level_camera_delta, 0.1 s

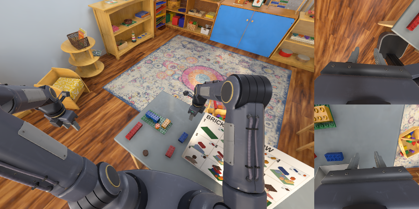R 226 700 466, -1 100 1, 62 0 79, 46. L -415 581 321, 0 100 0, 98 0 -19, 45. Base. Camera 768, 0 78 62, 100 0 0

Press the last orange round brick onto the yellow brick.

R552502479500509499500 L500500500500500500500 B500500500
